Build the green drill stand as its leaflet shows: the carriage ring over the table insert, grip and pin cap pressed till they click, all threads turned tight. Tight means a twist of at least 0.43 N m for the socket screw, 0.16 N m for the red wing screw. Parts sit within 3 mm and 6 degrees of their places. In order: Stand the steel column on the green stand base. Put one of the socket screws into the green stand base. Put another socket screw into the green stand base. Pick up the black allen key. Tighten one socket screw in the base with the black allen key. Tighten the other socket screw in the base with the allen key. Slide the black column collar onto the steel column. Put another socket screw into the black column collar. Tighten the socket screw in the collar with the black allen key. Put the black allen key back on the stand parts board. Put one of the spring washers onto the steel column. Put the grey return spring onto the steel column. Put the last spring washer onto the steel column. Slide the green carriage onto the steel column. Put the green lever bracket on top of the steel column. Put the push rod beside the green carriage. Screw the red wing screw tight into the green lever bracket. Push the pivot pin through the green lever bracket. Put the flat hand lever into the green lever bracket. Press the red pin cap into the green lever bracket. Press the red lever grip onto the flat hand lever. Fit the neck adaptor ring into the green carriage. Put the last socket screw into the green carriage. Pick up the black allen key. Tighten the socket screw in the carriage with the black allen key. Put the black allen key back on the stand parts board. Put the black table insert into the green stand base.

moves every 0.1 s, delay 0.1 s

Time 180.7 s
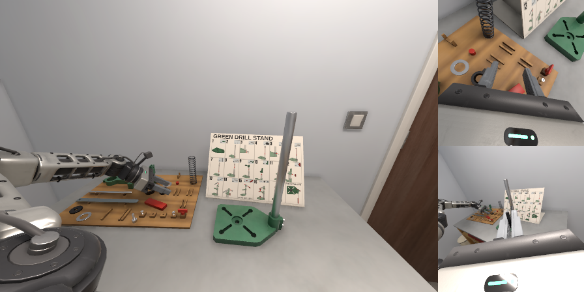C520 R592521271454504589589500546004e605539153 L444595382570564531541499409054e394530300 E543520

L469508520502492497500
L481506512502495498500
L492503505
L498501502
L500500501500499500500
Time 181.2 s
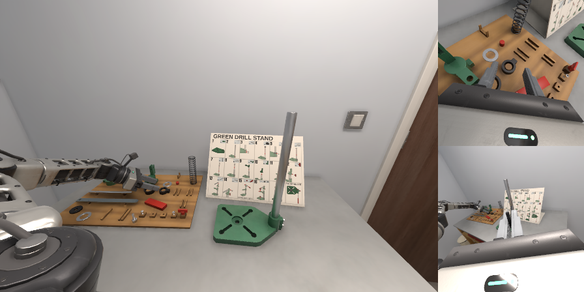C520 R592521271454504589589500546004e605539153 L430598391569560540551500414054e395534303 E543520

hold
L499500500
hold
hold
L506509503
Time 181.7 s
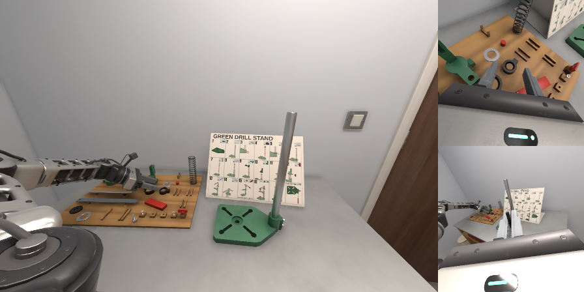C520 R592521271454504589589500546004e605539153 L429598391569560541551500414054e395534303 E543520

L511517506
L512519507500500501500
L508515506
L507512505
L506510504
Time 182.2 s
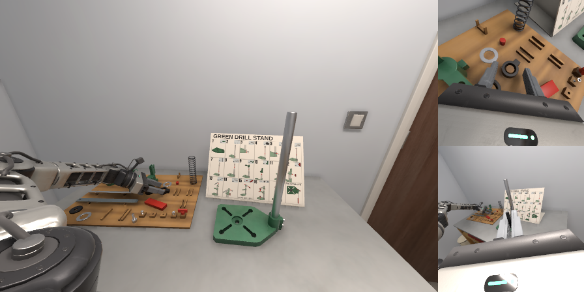C520 R592521271454504589589500546004e605539153 L434605394568561541551500414054e397537308 E543520

L504507502
hold
L500500500
hold
L499500500500500500460
L500500500500500500460
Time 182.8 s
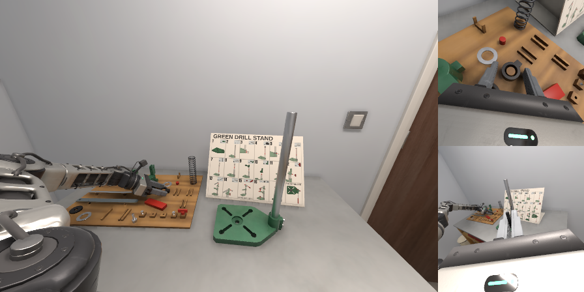C520 R592521271454504589589500546004e605539153 L436608395568561541551500414054e398538310 E543520

L500500500500500500460
L500500500500500500490
L500498500500500500490
L501490499501501500490
L505481499501503499500
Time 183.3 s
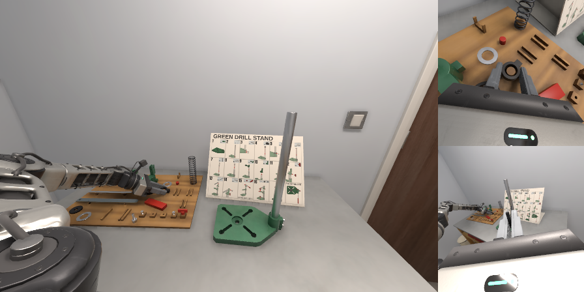C520 R592521271454504589589500546004e605539153 L436607395568561541551501414036e398538309 E543520

L517476498502507498500
L531475497504510498500
L541475497504511498500
L546474497504511498500
L547472497504511499500e503504505
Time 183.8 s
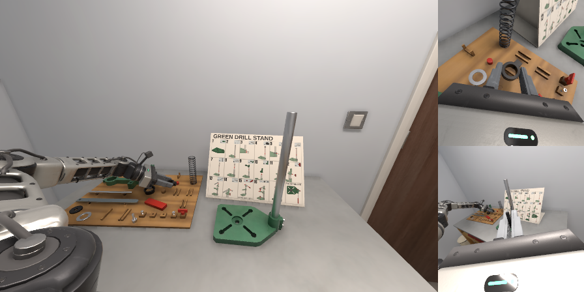C520 R592521271454504589589500546004e605539153 L450594394575556533538504408036e398536309 E543520

L545470497503509499500
L542467497502508499500
L539465496502507499500
L536462493501505499500
L534459491501504499500
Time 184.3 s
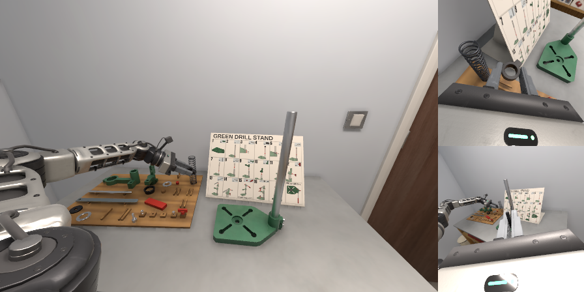C520 R592521271454504589589500546004e605539153 L473577391581554524523509403036e400537313 E543520

L532458490501504500500
L532459490500503500500
L531459489499502500500
L531459489499501500500
L531459489499500501500
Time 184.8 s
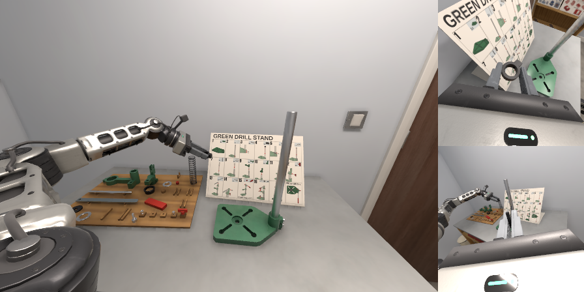C520 R592521271454504589589500546004e605539153 L488557386582554520518509402036e403537316 E543520

L531459488498500501500
L531459487498499501500
L531460487498499501500
L532460487498498500500
L532460486498498500500e533491521
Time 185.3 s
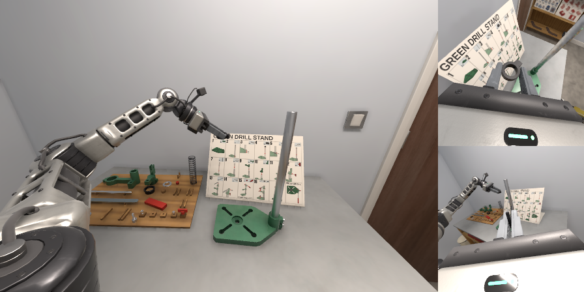C520 R592521271454504589589500546004e605539154 L507532379580557519519506402036e418539329 E543520

L532461484498498501500
L532463481
L532467477498499501500
L533470474498498501500
L535473471
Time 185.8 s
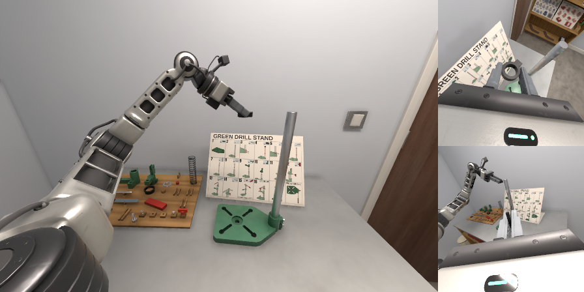C520 R592521271454504589589500546004e605539153 L522514370579559519522503402036e433533337 E543520

L536477469499499500500
L537484467
L537492467499499500500
L531503473499499500500
L523511480e512498501
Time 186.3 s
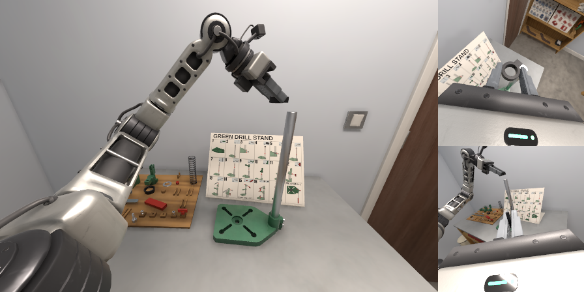C520 R592521271454504589589500546004e605539154 L543504352577560520525501403036e452524340 E543520

L513511489499500500500e504499500
L505505495
L501501498
hold
hold
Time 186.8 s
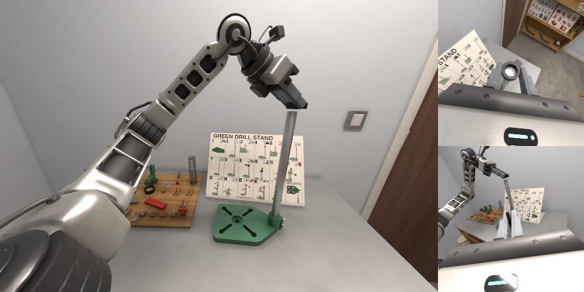C520 R592520271454504589589500546004e605539154 L548507347577560520525500403036e453523340 E543520

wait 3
L500500500
hold
hold
L501502501
L502503502499499501500
L501505502
L500505501
L500506500
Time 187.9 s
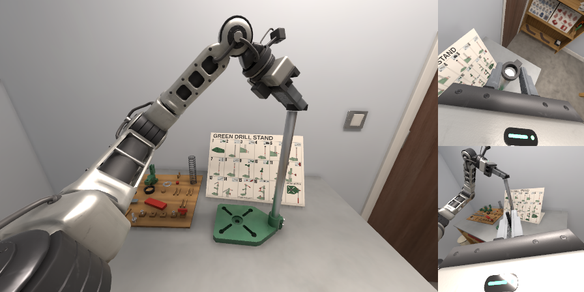C520 R592520271454504589589500546004e605539154 L549509348577561520526500403036e453524340 E543520

L500507500
hold
L501508501
hold
hold
L501504502
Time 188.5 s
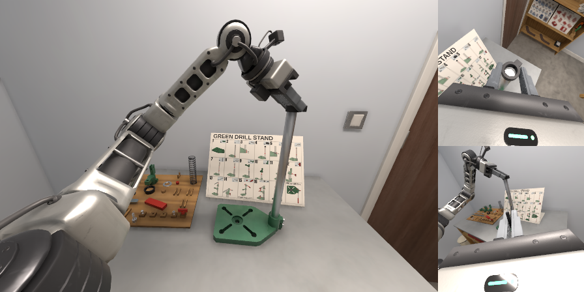C520 R592520271454503589589500546004e605539154 L549509348578560521526500403036e452525340 E543520

L501501502
L502497501
L501494500
L500494499
hold
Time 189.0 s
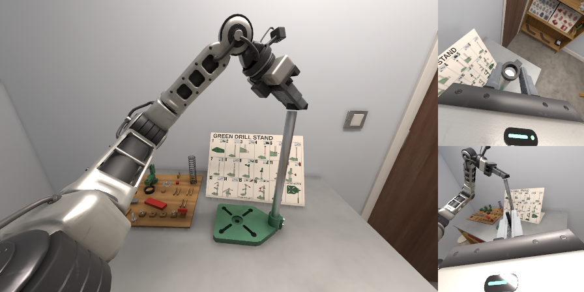C520 R592520271454504589589500546004e605539154 L549507348577561520526500403036e454523340 E543520

hold
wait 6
L498501501
L497503501501500500500
L498505501
L499506500
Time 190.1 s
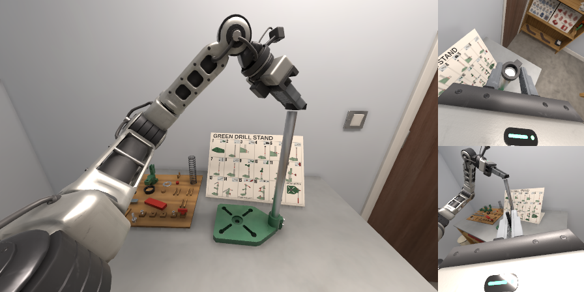C520 R592520271454504589589500546004e605539154 L548508348577561521526500403036e453523340 E543520

L500507500
L500506500
L500504500
hold
hold
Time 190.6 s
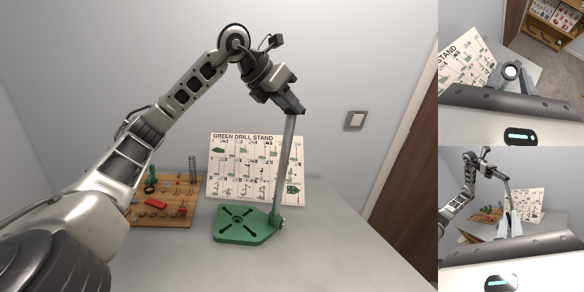C520 R592520271454504589589500546004e605539154 L548511348577561521526500403036e452525340 E543520

hold
L500520500
L500541500
L499550501
L499549500
L500549499499501500500
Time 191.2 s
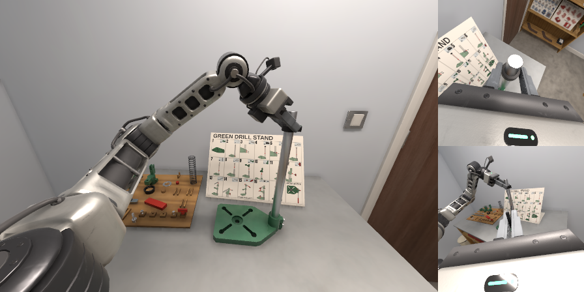C520 R592520271454504589589500546004e605539153 L548525348577561521526501403036e446532340 E543520

L500549499
L500548500
L500548500
L500549500e485512495
Re500499500 L499549499
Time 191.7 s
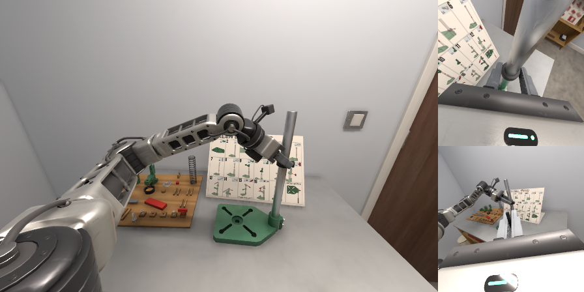C520 R592520271454504589589500546004e605539154 L548551348577561520525500403036e438543339 E543520

L499548499
L500549500
L500548500e495511497
L499548500
L499544500
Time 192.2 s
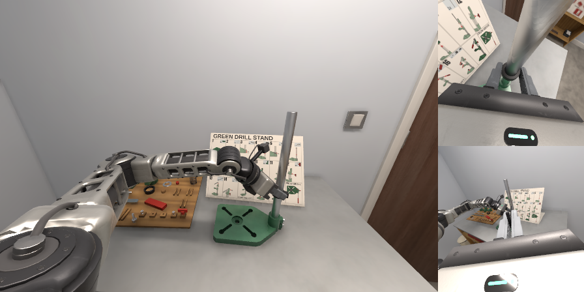C520 R592521271454504589589500546004e605539153 L548578348577561520525500403036e434550337 E543520

L500538500
L500527499
L500517499
L500508500
hold
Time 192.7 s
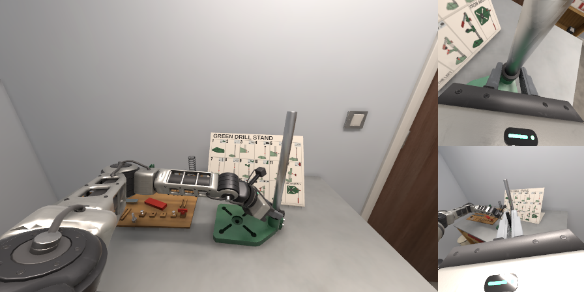C520 R592520271454504589589500546004e605539153 L548595348577561520525500403036e434556336 E543520

hold
L499501500500500500511
hold
hold
hold
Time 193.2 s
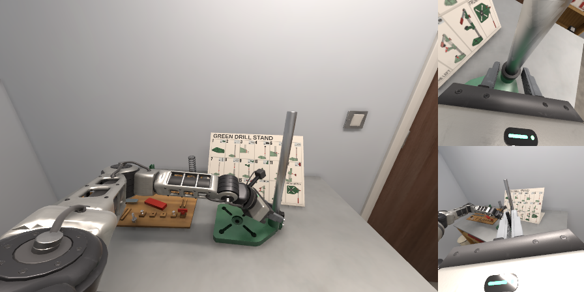C520 R592520271454504589589500546004e605539154 L548596348577561520525500403047e433556335 E543520

L496496499
L489490497
L483486495
L481485493
L482488486
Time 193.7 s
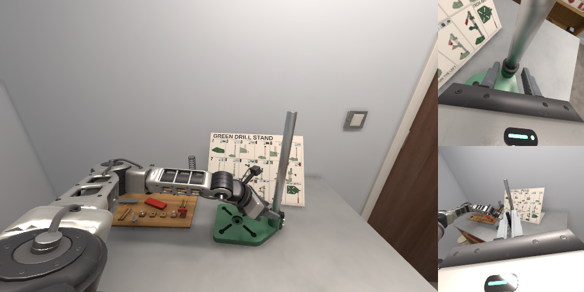C520 R592520271454504589589500546004e605539154 L542592346577561520525500403047e429554334 E543520

L484493475
L486498469
L489499469
L492500478
L497500490
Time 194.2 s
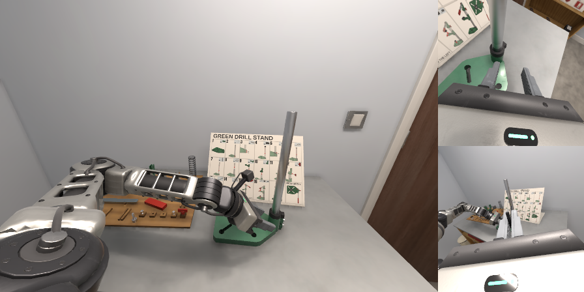C520 R592520271454504589589500546004e605539154 L535589333577561520525500403047e421550331 E543520

hold
hold
L500500500 B500500495
B500500481
B500500464
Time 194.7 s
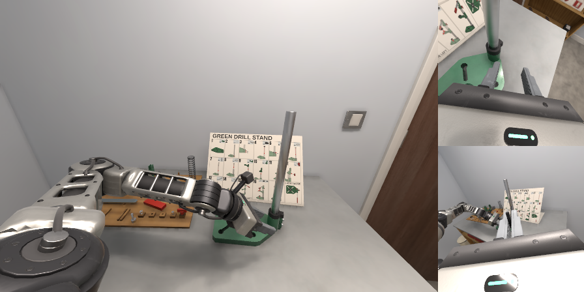C520 R592520271454504589589500546004e606539154 L534589331577561520525500403047e420550330 E543520

R501500499 L501500499 B500500455
B500500459
B500500475
hold
R499500501 L499500501
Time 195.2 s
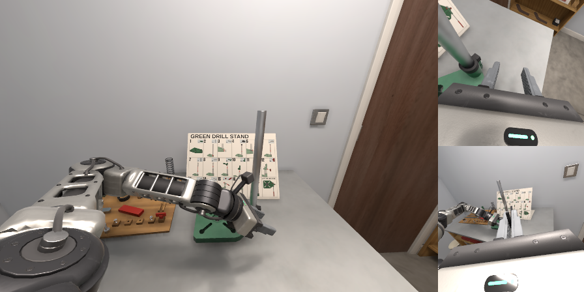C520 R592520270454503589589500546004e605539154 L534589331577561520525500403047e420550330 E543520

hold
hold
hold
L482499508500502504473
L464499517501503507500
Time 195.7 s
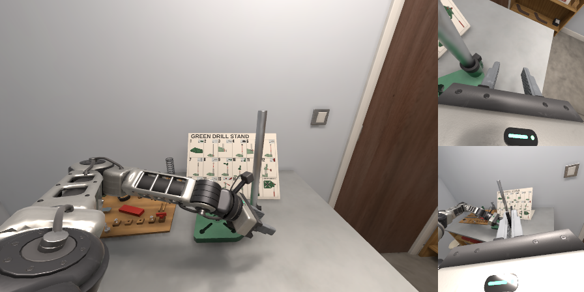C520 R592521271454504589589500546004e605539153 L534589331577561519524500403047e420550330 E543520

L454498519501504508500
L451499516501505509500
L449500514500505509500
L448500512500504508500
L447501511500504507500
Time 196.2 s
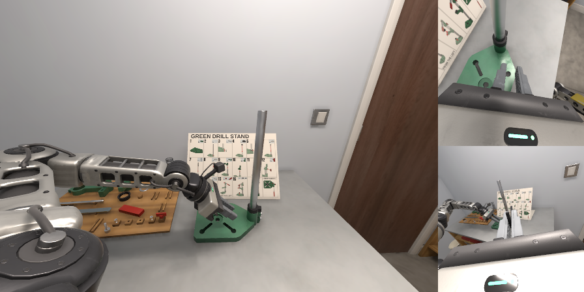C520 R592520271454503589589500546004e605539154 L508588341567572515517504402020e403536316 E543520

L447501509500505507500e480482465
L447502507500505506500e482488465
L447502506500504505500
L447502506500504505500
L448502506499505505500
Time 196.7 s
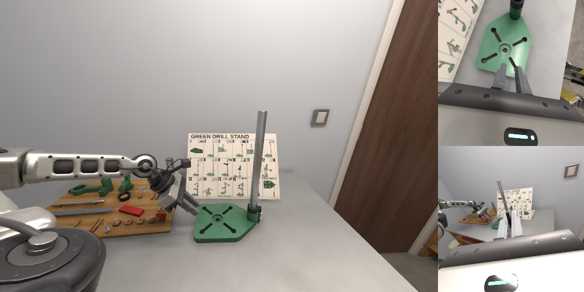C520 R592521271454504589589500546004e605539154 L476589346559580510508506401020e391526294 E543520

L448502505499505504500
L447502505499505503500
L447503504499505503500e494504480
L447503504499505502500
L448504503499505501500
